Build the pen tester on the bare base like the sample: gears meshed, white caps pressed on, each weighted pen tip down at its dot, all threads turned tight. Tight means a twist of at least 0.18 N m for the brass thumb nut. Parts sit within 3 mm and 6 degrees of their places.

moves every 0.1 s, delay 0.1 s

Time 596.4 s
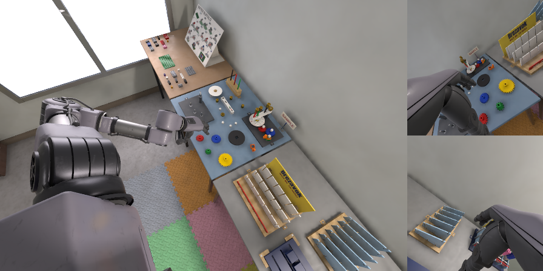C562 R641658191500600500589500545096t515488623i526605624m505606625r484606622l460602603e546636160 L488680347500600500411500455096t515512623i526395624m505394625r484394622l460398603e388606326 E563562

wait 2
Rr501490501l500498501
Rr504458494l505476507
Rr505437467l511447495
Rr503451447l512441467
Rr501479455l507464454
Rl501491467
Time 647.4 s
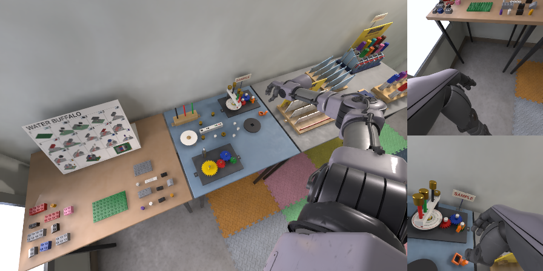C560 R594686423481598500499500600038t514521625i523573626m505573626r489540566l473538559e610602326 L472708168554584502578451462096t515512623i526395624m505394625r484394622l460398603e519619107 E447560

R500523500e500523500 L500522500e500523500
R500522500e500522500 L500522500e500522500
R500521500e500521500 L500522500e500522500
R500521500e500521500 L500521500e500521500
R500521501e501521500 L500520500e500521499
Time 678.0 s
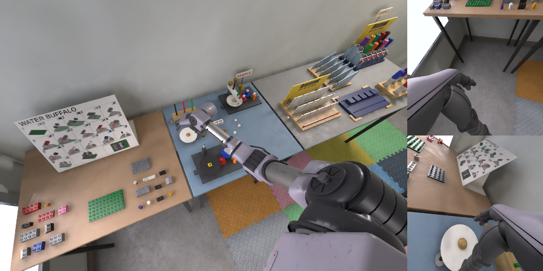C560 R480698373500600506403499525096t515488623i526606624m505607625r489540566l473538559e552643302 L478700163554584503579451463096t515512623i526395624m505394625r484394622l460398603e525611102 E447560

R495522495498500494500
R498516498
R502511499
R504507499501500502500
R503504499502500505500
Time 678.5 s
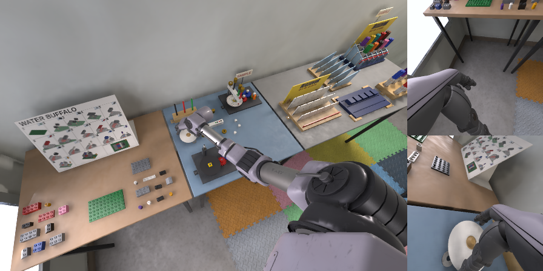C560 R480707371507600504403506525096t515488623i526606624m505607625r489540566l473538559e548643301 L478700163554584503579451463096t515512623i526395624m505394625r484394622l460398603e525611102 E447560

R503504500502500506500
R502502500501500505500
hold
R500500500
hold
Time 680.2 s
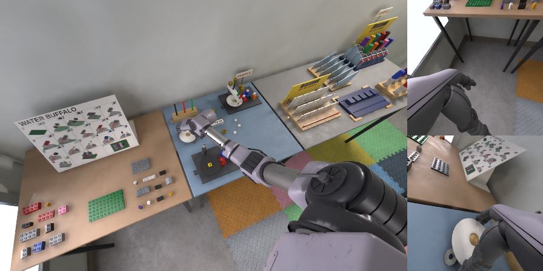C560 R480708371500600506403498525096t515491624i526604625m505603625r489540563l473538557e551643301 L478700163554584503579451463096t515512623i526395624m505394625r484394622l460398603e525611102 E447560

R498488498
R495486492
R490487483
R482490468
R479492457
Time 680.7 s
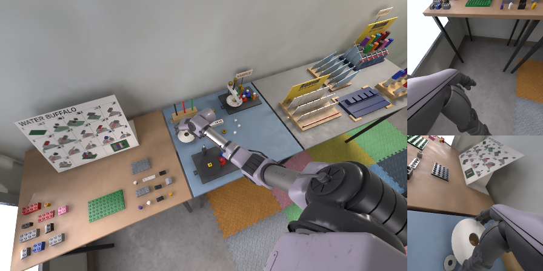C560 R477702367500600506403498525096t515491624i526604625m505603625r489540563l473538557e551646296 L478700163554584503579451463096t515512623i526395624m505394625r484394622l460398603e525611102 E447560

R481493449
R489493448
R500493447
R510494448
R523495452t502505501
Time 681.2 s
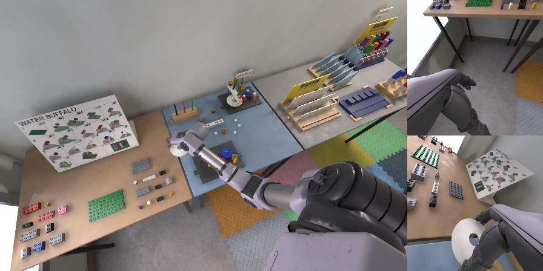C560 R472698341499600506403498525096t515491624i526604625m505603625r489540563l473538557e553653273 L478700163554584503579451463096t515512623i526395624m505394625r484394622l460398603e525611102 E447560

R533496460
R543498469
R549499477
R553500487t499505501
R553501495
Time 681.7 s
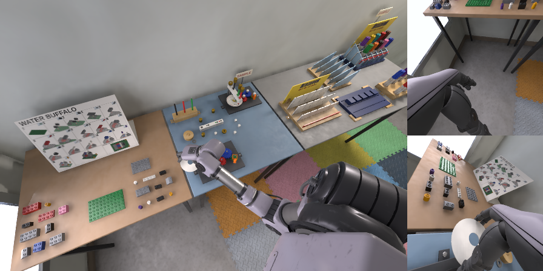C560 R492697324499600506403498525096t516491624i526604625m505603625r489540563l473538557e577653261 L478700163554584503579451463096t515512623i526395624m505394625r484394622l460398603e525611102 E447560

R548502501
R538502504
R522502503
R508501501
hold
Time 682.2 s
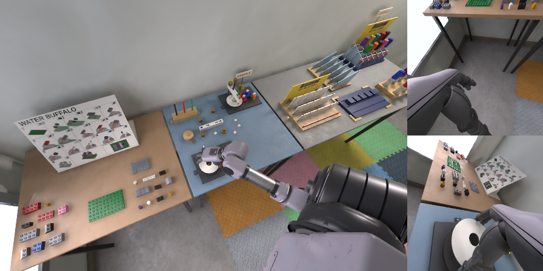C560 R511698324499600506403498525096t515491624i526604625m505603625r489540563l473538557e597646266 L478700163554584503579451463096t515512623i526395624m505394625r484394622l460398603e525611102 E447560

hold
R502505501
R503509501499500501500
R502509500
R501507500
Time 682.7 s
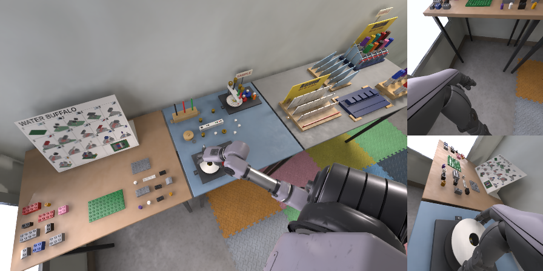C560 R511700324499600505403498525096t515491624i526604625m505603625r489540563l473538557e598646267 L478700163554584503579451463096t515512623i526395624m505394625r484394622l460398603e525611102 E447560

R500506500
R500505500t501504501i500497501
R500503500t500501500i500499500m500499500
Rt500499500i500501500m500501500
hold
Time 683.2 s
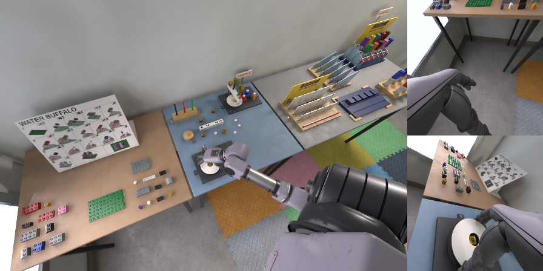C560 R511702324499600505403497525096t515490623i526604624m505603625r489540563l473538557e598646266 L478700163554584503579451463096t515512623i526395624m505394625r484394622l460398603e525611102 E447560

Ri500501500m500502500
Rt500499500
Rt500497499i500502499m500503500
Rt500497499i500502499m500502500
Ri500501499r500500502l500500501
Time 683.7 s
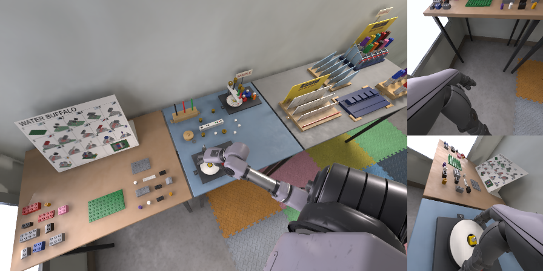C560 R511702324499600505403497525096t515487623i526605624m505606625r489540563l473538557e598646266 L478700163554584503579451463096t515512623i526395624m505394625r484394622l460398603e525611102 E447560

R500498500t500504501i500498501m500498500r500500503l500500503
R501490500t500508502i499495501m500494500r500500503
R503481501t500511502i499492500m500491500
R509481505t500511501i499491500m500490500
R515486509t500510500i499491499m500489500
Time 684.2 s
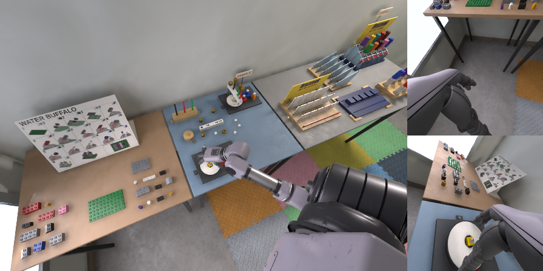C560 R512697325499600505403497525088t515495624i525596626m505599625r489540566l473538559e601644269 L478700163554584503579451463096t515512623i526395624m505394625r484394622l460398603e525611102 E447560

R519491511t500507500i499491500m500489500
R520493512500500501500i499490500m500489500
R519495513499500501500t500502498i499489500m500490500
R519497515t500505500i499489500m500490500
R518499516t500508500i499489500m500489500
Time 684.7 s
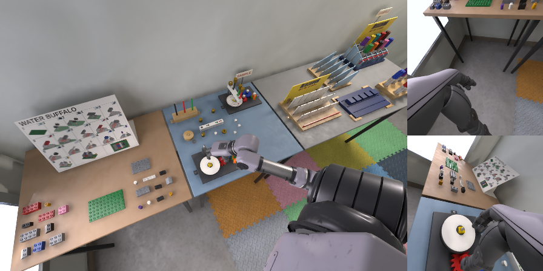C560 R522693331498600504403497525061t515505624i523580625m505582625r489540566l473538560e616631284 L478700163554584503579451463096t515512623i526395624m505394625r484394622l460398603e525611102 E447560

R518499516500500501500t500510500m500489500
R518500517t500511500i500495500m500495500
R517500518t500511500i500496500m500496500
R516501518t500503500i500499500m500499500
R515502518t500508499i499494499m500493499r500500499l500500499
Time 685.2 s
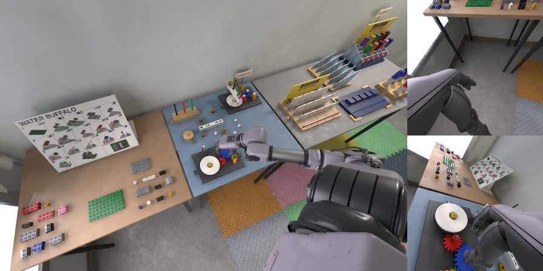C560 R530693339497600504403496525035t515520625i522569626m505570625r489540566l473538560e623616297 L478700163554584503579451463096t515512623i526395624m505394625r484394622l460398603e525611102 E447560

R515502519t500501500i500499500m500499500r500500501l500499500
R515502520499500501500t500504500r500500501
R514502520t500507499i500498500m500498500r500500499
R514503520t501517496i499492498m500492498r500500497l500500498
R513503520t500499500i500501500m500501500r500500499l500501500
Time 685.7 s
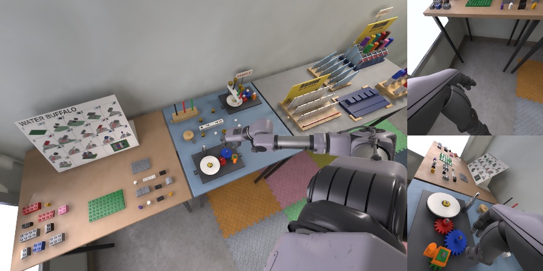C560 R538694349496600503403495525023t515528624i522566625m505566625r489540566l473537559e624605307 L478700163554584503579451463096t515512623i526395624m505394625r484394622l460398603e525611102 E447560

R513503520t500495502r500500501
R512503520500500500500
R511504521t500497501
R511504522i500501500
R510504522
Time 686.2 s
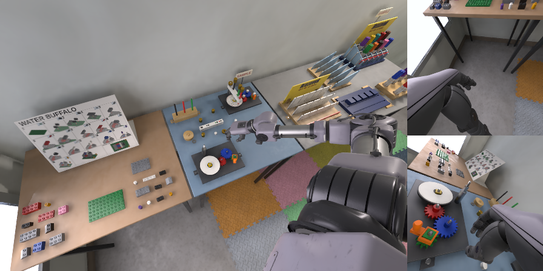C560 R544696360496600503403495525028t515526625i522568625m505568625r489540566l473538559e621601313 L478700163554584503579451463096t515512623i526395624m505394625r484394622l460398603e525611102 E447560

R510504523499500500500
R509505523
R507505523500500501500
R506505522
R505505522
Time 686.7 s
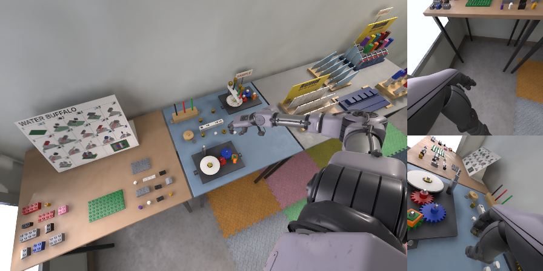C560 R548698371495600502403494525028t515525625i522568625m505568625r489540566l473538559e617605316 L478700163554584503579451463096t515512623i526395624m505394625r484394622l460398603e525611102 E447560

R504505522
R502503514499500500500
hold
hold
hold
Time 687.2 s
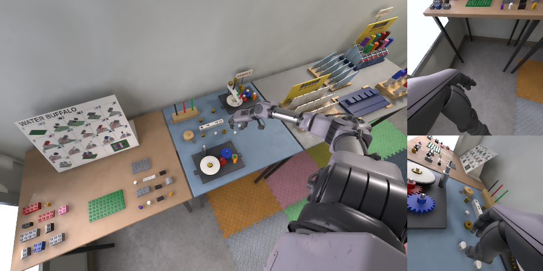C560 R549700379494600501403494525028t515525625i522568625m505568625r489540566l473538559e613610316 L478700163554584503579451463096t515512623i526395624m505394625r484394622l460398603e525611102 E447560

R500508497
R500516495
R500521495
R500521498
R500516500
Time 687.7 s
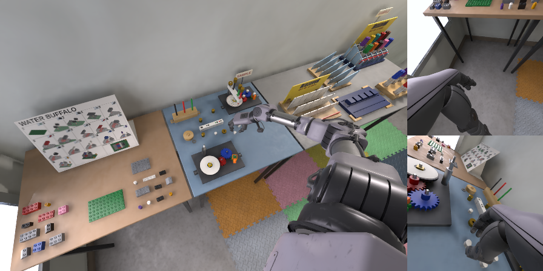C560 R549706377494600501403494525028t515525625i522568625m505568625r489540566l473538559e609617313 L478700163554584503579451463096t515512623i526395624m505394625r484394622l460398603e525611102 E447560

R500512500
R500506500
hold
Rt499500500
hold
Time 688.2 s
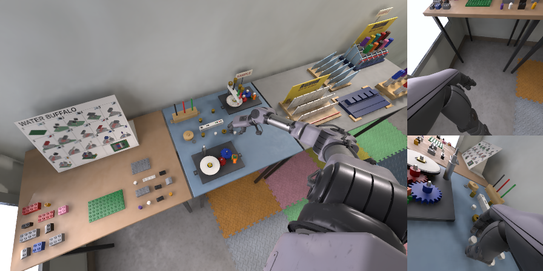C560 R549710377495600501403495525027t516526625i522568625m505568625r489540566l473538559e607620312 L478701163554584503579451463096t515512623i526395624m505394625r484394622l460398603e525611102 E447560

Rt499502500i500498500m500499500
R500503499i500499500m500500501
R500504500501500501500t500507498i500497499m500498499r500500499l500500499
Rt500512497i500495499m500495498r500500497l500500497
Rt500516496i499493499m500493498
Ri500495499r500500497l500500498
Rt501507498i500496499m500496499r500500497l500500498
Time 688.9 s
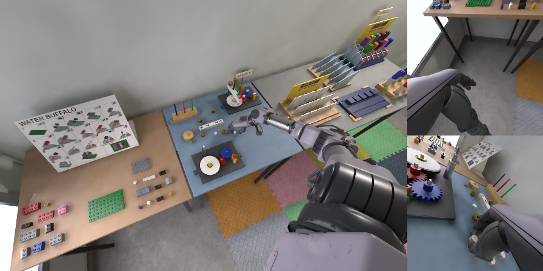C560 R549710377494600502403494525010t516538622i522562624m505563624r489540563l473538557e607620312 L478700163554584503579451463096t515512623i526395624m505394625r484394622l460398603e525611102 E447560

R499501499t501507499i500495499m500495499l500500498
R499499498t501507498r500500497l500500498
R496488494t501508498i500495499l500501498
R492476489500501500500t501509497i500494498m500494498r500501497l500501498
R484471478500502500500l500501498
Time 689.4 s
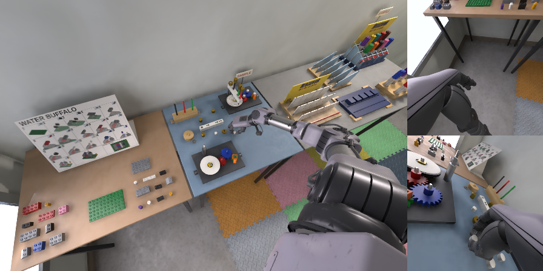C560 R548706375494600502403494525008t516538622i522561625m505562624r488540558l473539553e611616312 L478700163554584503579451463096t515512623i526395624m505394625r484394622l460398603e525611102 E447560

R475474467500503500500r500501498l500501498
R468481457499503501500r500501499
R466486455499503501500
R467490455500503501500r500502499l500501499
R467492456500503500500
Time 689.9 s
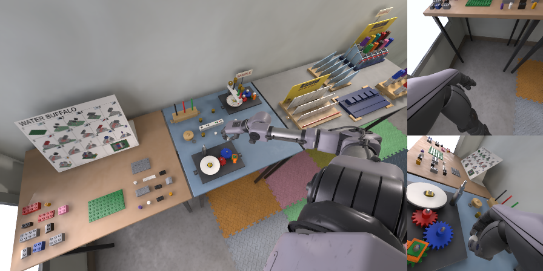C560 R533696355494600502405494530008t516538622i522561624m505561624r488542556l472540551e619615304 L478700163554584503579451463096t515512623i526395624m505394625r484394622l460398603e525611102 E447560

R468495456500503500500
R468496457500503500500
R467498456500503501500
R467500456500503501500
R472503462500502500500
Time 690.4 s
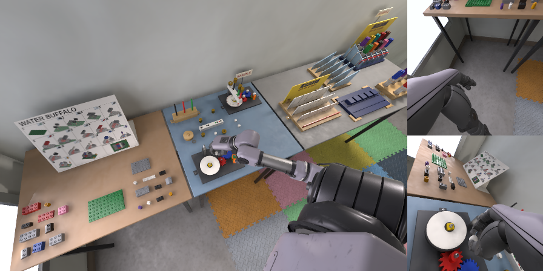C560 R517694332494600503407493536008t516538622i522561624m505561624r488543556l472541551e610637278 L478700163554584503579451463096t515512623i526395624m505394625r484394622l460398603e525611102 E447560

R477504469499502500500
R487503482
R495501494500500500500
hold
hold
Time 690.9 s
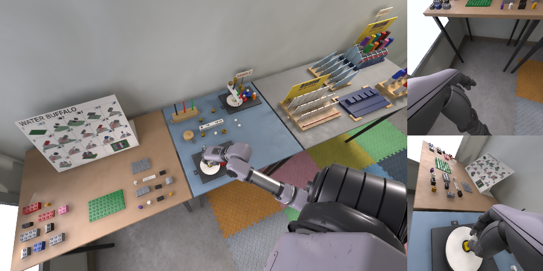C560 R511695324494600503407494537008t516538622i522561624m505561624r488543556l472541551e600645265 L478700163554584503579451463096t515512623i526395624m505394625r484394622l460398603e525611102 E447560

R503503500501500498500
R505506499503500497500
R504507499503500497500
R502507499
R500507500
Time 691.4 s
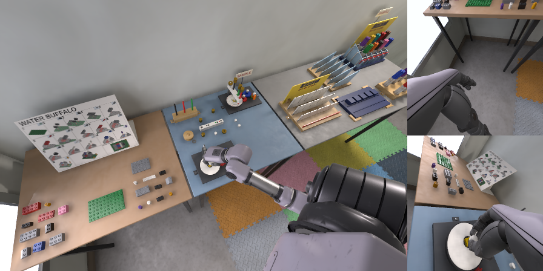C560 R512698324497600506407496537008t516538622i522561624m505561624r488543556l472541551e599646262 L478700163554584503579451463096t515512623i526395624m505394625r484394622l460398603e525611102 E447560

R500507501
hold
R500502500
hold
Rt500510497i500495499
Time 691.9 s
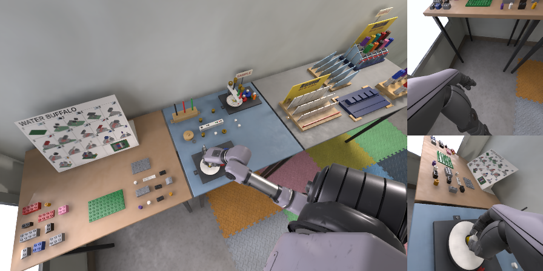C560 R512700324497600506407496537008t516538622i522561624m505561624r488543556l472541551e598646262 L478700163554584503579451463096t515512623i526395624m505394625r484394622l460398603e525611102 E447560

Rt500507498i500496500m500496499
R501500500500501500500t500502499i500499499m500499499
Rt500499500i500500499m500500499
Rm500501500
Rt500499500i500501500
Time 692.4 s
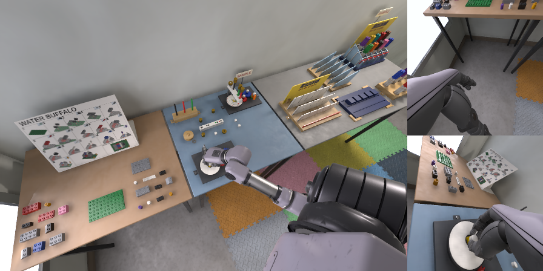C560 R512700324497600506407495538011t516537623i522562624m505563624r488543556l472541551e598646261 L478700163554584503579451463096t515512623i526395624m505394625r484394622l460398603e525611102 E447560

R500499500
hold
hold
hold
R500498501498499502500
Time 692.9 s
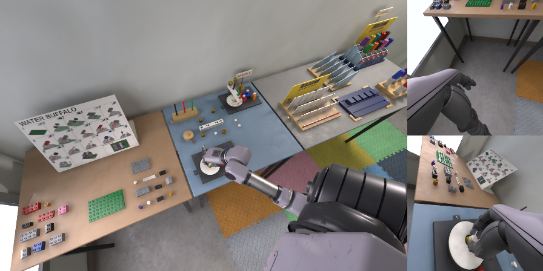C560 R512699324498600506407496538012t516536623i522563624m505563624r488543556l472541551e598646261 L478700163554584503579451463096t515512623i526395624m505394625r484394622l460398603e525611102 E447560

R500496501496499503500m500500499
R500492501
R499490500t499496502i500501501m500500501r501497510l501497509
R499492499t499499502i500498501m500498502
Rt500501501
